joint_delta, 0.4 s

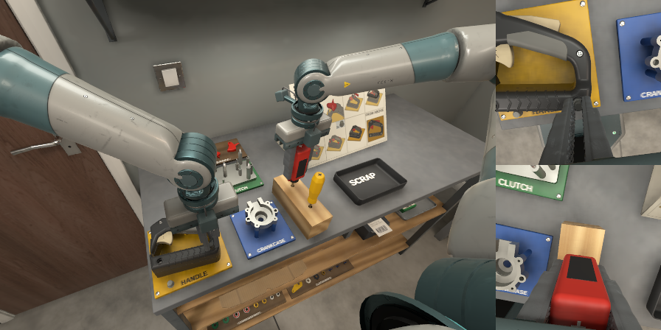R joints 118 60 -124 125 -84 76 -124, 485 -339 136, 0 -1 -100, 5 -100 1, 42. L joints 115 0 -118 121 100 -54 110, 398 -61 96, 0 0 -100, -3 -100 0, 11. Torso joints 726. Base. Head -24 44. Camera 131 -36 594, 65 -29 -70, -41 -91 0

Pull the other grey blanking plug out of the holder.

R499502501500501497498490 L530554487585477514527489 B500500500
